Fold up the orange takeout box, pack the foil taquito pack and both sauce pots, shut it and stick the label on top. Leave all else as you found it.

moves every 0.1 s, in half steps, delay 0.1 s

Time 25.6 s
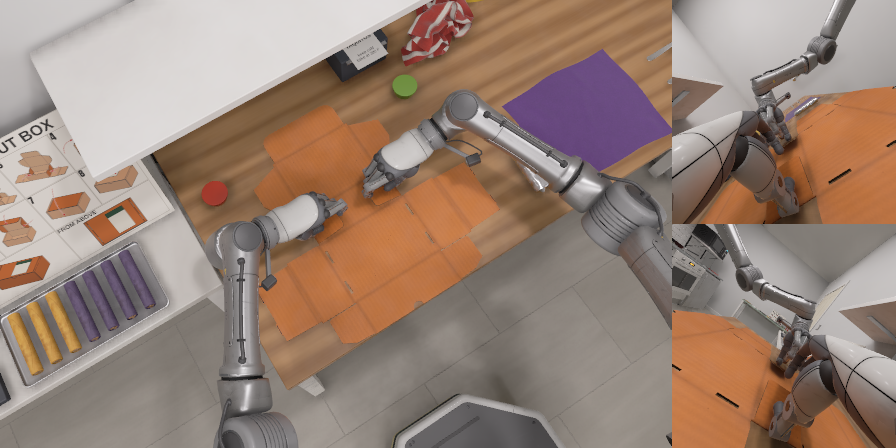C571 R516774364458587475426451455024t515522623i517578623m507547580r489544571e619735333 L490774348542587526426549454023t515477623i517423624m507453580r489457571e463736240

R554438526510500484500t500501499 L450438464490500518500
R574460522508500484500 L446460444492500514500t500499499
R586488514508500486500e564480508 L448488428492500512500
R598504503506500490500t500501500e576492502 L452506414494500508500
R602510495e582500494 L455510408496500506500
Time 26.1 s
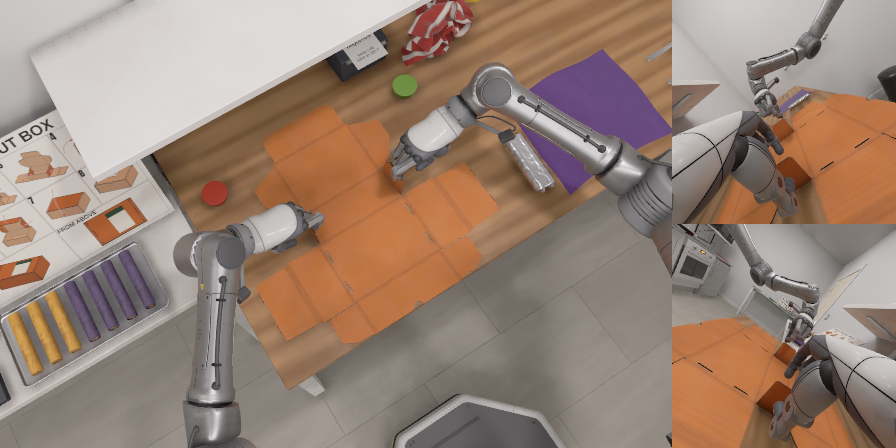C571 R533766369469593482420464452023t515523622i517578623m507547580r489544571e631729337 L478766335531593520421536451023t515477622i517423624m507453580r489457571e453730231

R606516487500500498500 L461514400e466506416
R606518481 L465516398e469504412
R604522479 L467522398
R596526481 L469528406
R576536486 L478536426
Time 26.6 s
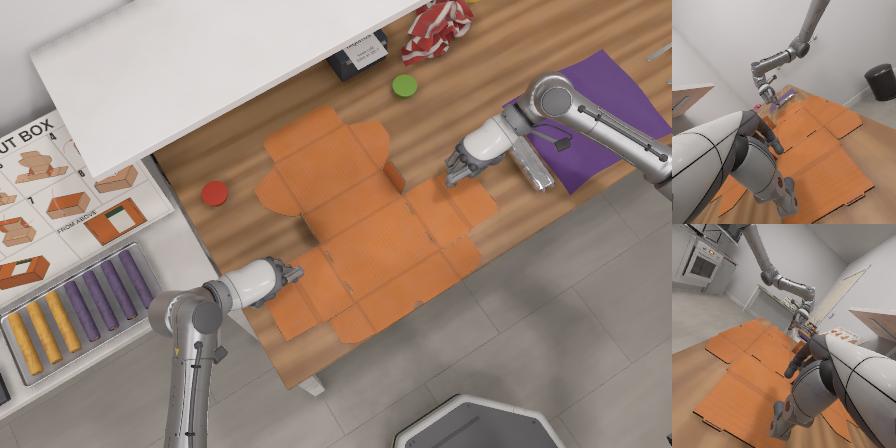C571 R559771366470594483420465452022t515524622i517578623m507547580r489544571e656730333 L468771310529594519420534450023t515476622i517423624m507453580r489457571e444732207

R552542488 L486542448
R526530492 L494530472
R510510496
L500500498
hold
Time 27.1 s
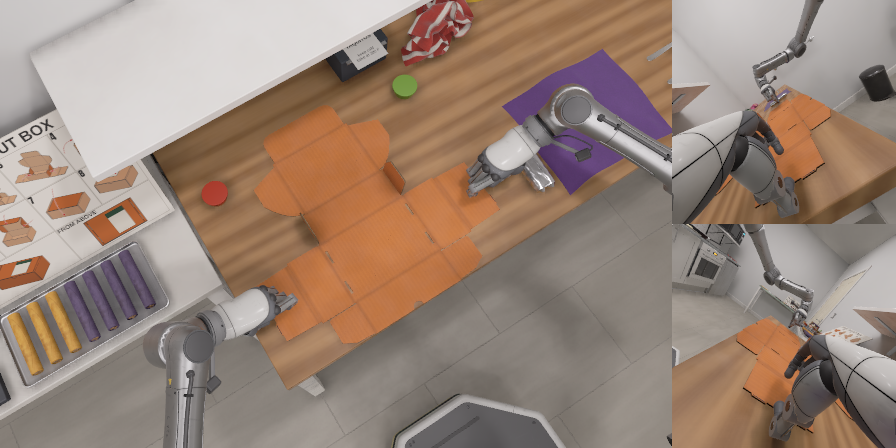C571 R569778364470594482420465452022t515524622i517578623m507547580r489544571e664733328 L466778301529594519420535451023t515477622i517423624m507453580r489457571e444734196

R500500498 L502500498
R498508498502500498500 L504508500498502500500
R496516498 L504516504
R494516496 L506516506500502500500
R494510494500498498500 L506510504
R492504492 L510504504
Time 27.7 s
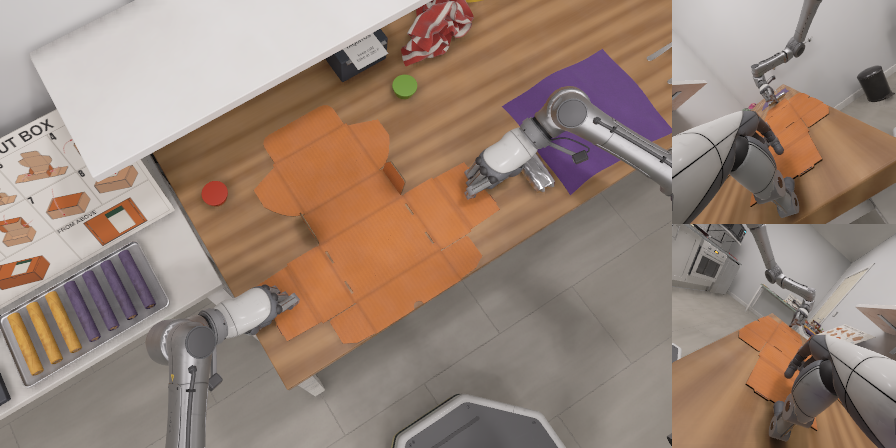C571 R568781364471594483420466451022t515524622i517578623m507547580r489544571e663734328 L466781302530594517420534451023t515477622i517423624m507453580r489457571e445736198

R488502490500500500500 L512502504t500500501
R490496492 L512496504
R492490494 L510490504
R494484496498500502500t501504500 L508484504t501496501
R494476496498500504500 L506478502502500496500
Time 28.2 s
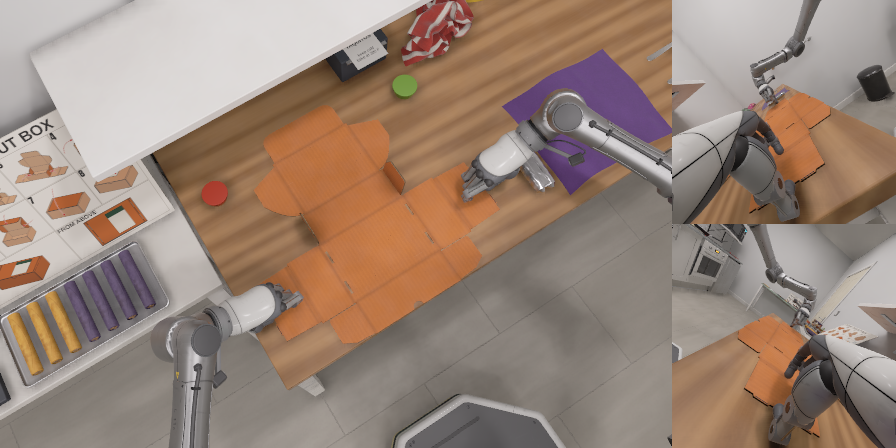C571 R566780363472594483419467451026t515520622i517578623m507547580r489544571e663734328 L468780303529594517420534451027t515480623i517423624m507453580r489457571e445736199

R496470494496500508500t501507500 L506470500504500492500t501493499
R496468492496500510500t502508499 L508468500506500492500t502491499
R494470492494500510500t502509499 L510468502506502492500t502490498
R492472494494500510500t502511499 L508472502506502490500t502489498
R494480494t502511499 L508480502t502489498
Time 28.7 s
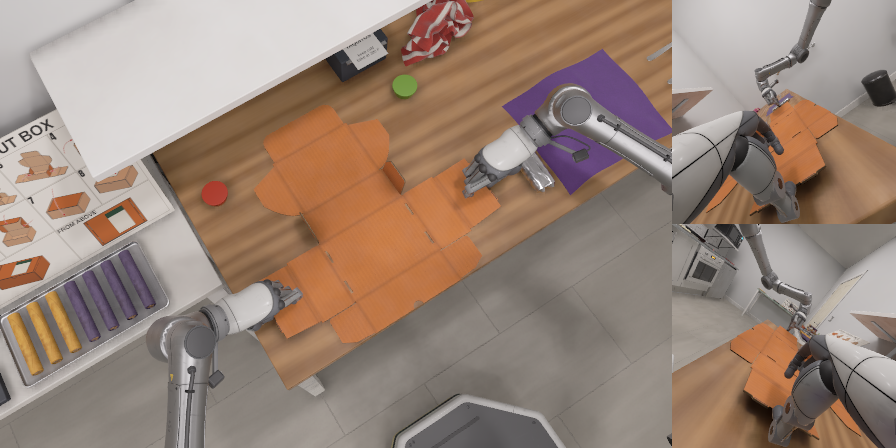C571 R565774362467592480421461452027t514519623i517578623m507547580r489544571e664733328 L469774303533592520421539452027t514481623i517423624m507453580r489457571e444735198

Rt502511499 L506492502t502489498
R500508496502498498500t502510499 L502508500500500502500e500496506
R504522500504498494500 L498522496498500506500
R506532502504500492500t502509499 L496532494496500506500
R508534502504500492500 L494532492494500506500
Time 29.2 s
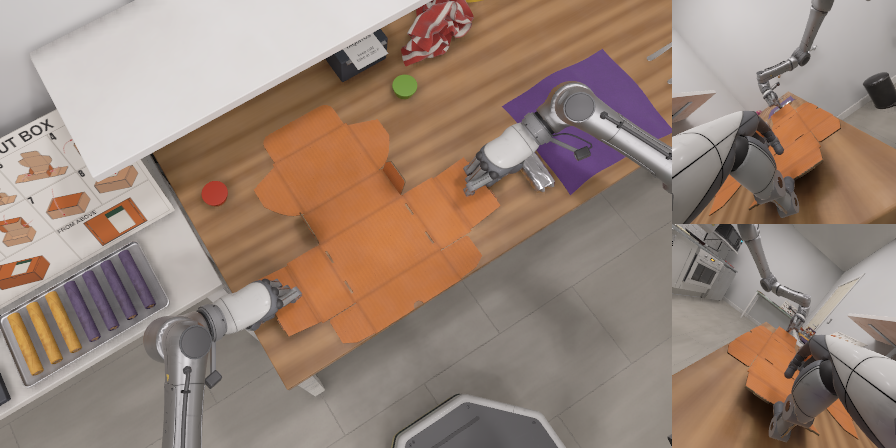C571 R566773363467592480421461452023t515523622i517578623m507547580r489544571e664733328 L468773303534592521421539453022t515476621i517423624m507453580r489457571e444734198

R510526504 L492526492496500506500t501492500
R512516504502498496500 L490516490498500506500
R510506502t501505499 L492506492t501495500
Rt500502499 Lt500499500
Rt499495500 L500498498t499505501
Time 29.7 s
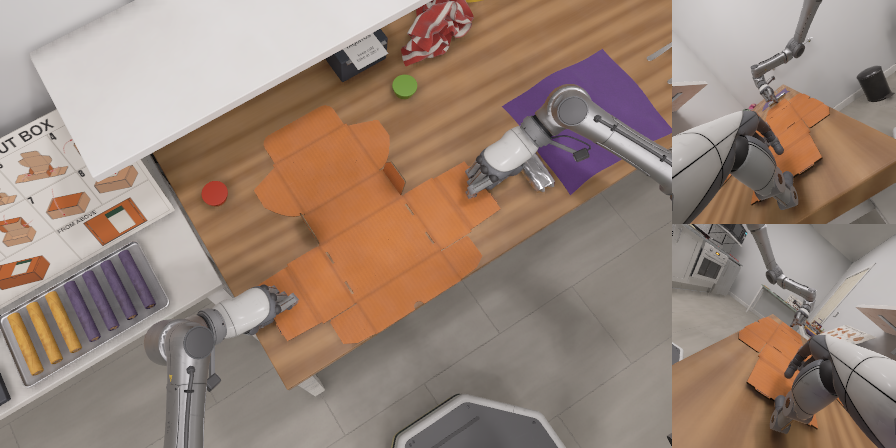C571 R569779364471594482420466451015t517531621i517578623m507547580r489544571e663733328 L466779301529594518420534451015t517469622i517423624m507453580r489457571e444735198

Rt499493501 Lt499507501
hold
Rt499496501
R498502496 L504502498
R494510492t500499500e494502502 L510510500
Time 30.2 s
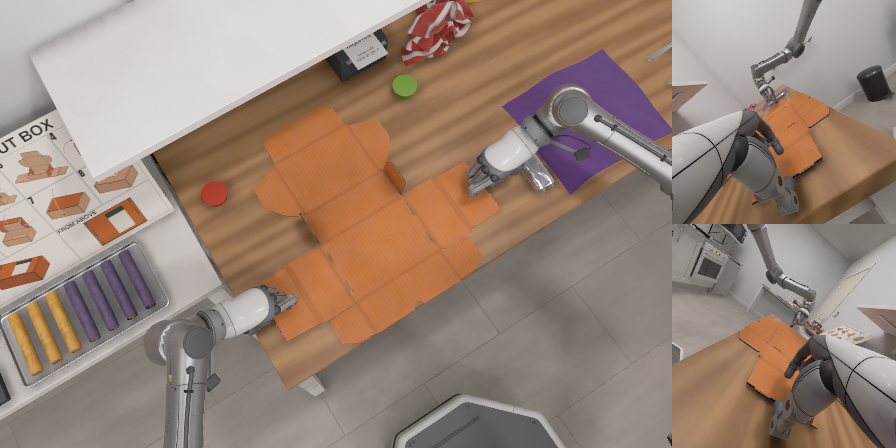C571 R569779364471594482420466451021t515525622i517578623m507547580r489544571e663733328 L466779301529594518420534451022t515475622i517423624m507453580r489457571e444735198

R490512488 L514512504
R488506488 L514506506
R490502490 L512502504t500501500
hold
L506504502
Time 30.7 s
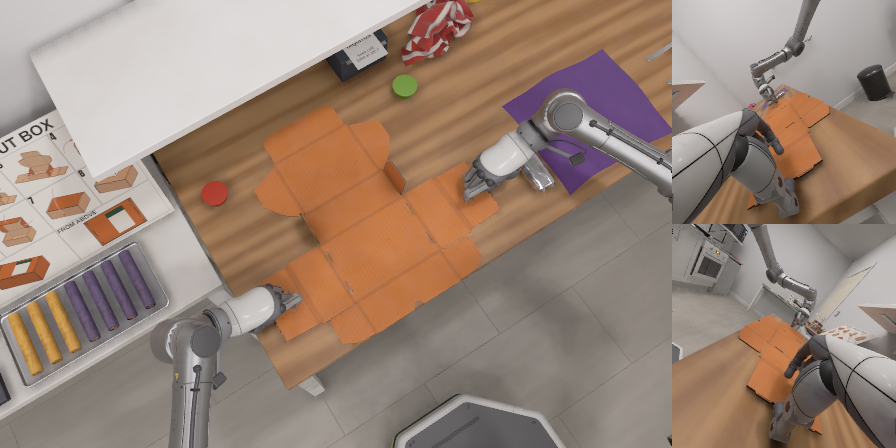C571 R567781363472594482420467451024t515522622i517578623m507547580r489544571e663734328 L468781302529594517420534451024t515477622i517423624m507453580r489457571e445736199

hold
Rt501503501 Lt500497501
R496500496t501504501 L504500500
R496494496 L506494502
R494488496t501505500 L506488502t501496500
R494480496498500504500 L506480502502500496500t501495500
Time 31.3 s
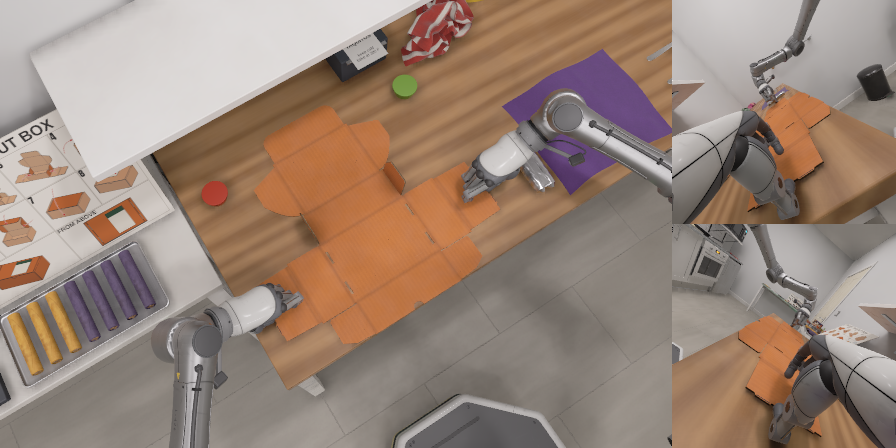C571 R567780362472594482420467451025t515521623i517578623m507547580r489544571e663733328 L468780303529594517419533451025t515479623i517423624m507453580r489457571e445736199

R496472494498500506500t501507499 L508474500504500494500t501493499
R496468492496500508500t501508499 L508470500506502492500
R494470492494500510500 L508468502506502492500t502491499
R494472494494500510500t502509499 L508470502506500490500
R494476494496500508500 L508476502504500492500t502491499
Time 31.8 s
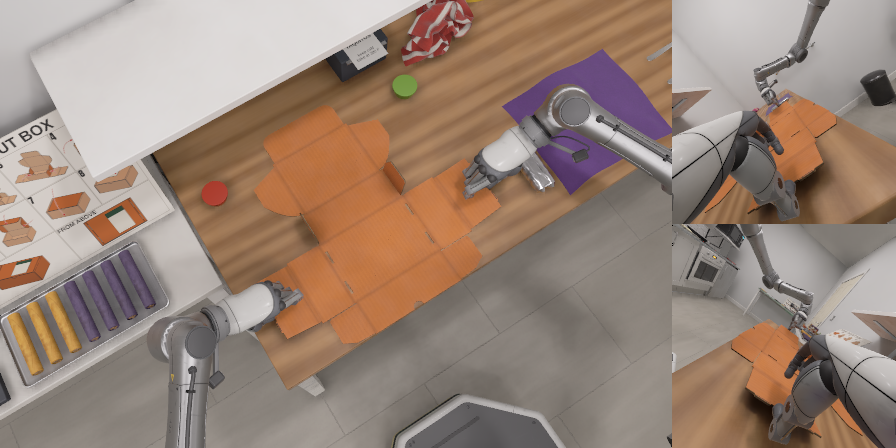C571 R566774362468593480421462452025t515521623i517578623m507547580r489544571e664733328 L469774303533592520421538452026t515479623i517423624m507453580r489457571e444735198

R496486494t502509498 L508486502t502491499
R496494494
hold
Lt501492499
hold
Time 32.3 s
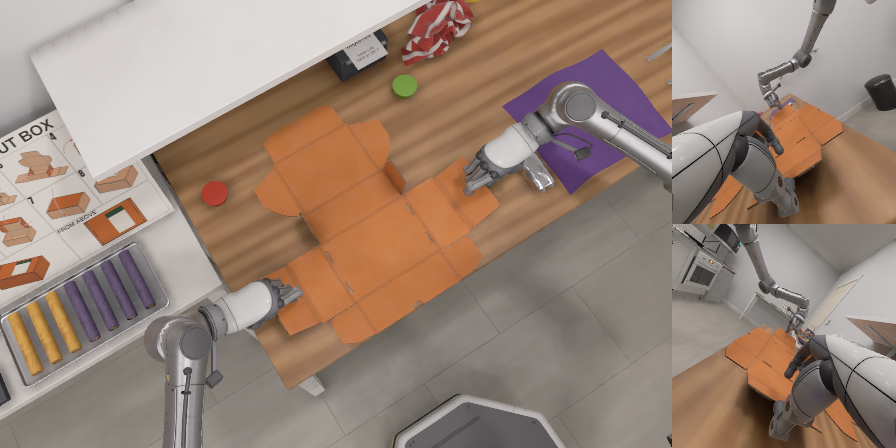C571 R565771362465591479422459452022t515524621i517578623m507547580r489544571e664732328 L470771304535591521422541453023t515476622i517423624m507453580r489457571e444735198

Rt501507500 Lt501493498
hold
Rt501506500
hold
Lt501495500
